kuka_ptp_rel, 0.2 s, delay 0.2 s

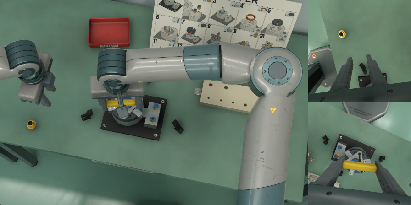R joints 106 6 -96 105 -76 82 -93, 478 85 210, 0 0 -100, -18 98 0, 79. L joints 107 59 -107 124 96 -83 -31, 494 304 159, 0 0 -100, 100 -8 0, 36. Torso joints 679. Base. Camera 119 -40 1328, 32 3 -95, 13 -99 1

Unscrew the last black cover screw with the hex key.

R: PTP_REL {A1 0.76, A2 -0.02, A3 0.28, A4 -0.12, A5 0.76, A6 0.24, A7 4.74}
R: GRIP(68.9)
L: PTP_REL {A1 0.02, A2 0.03, A3 0.01, A4 0.08, A5 -0.01, A6 -0.01, A7 0.05}
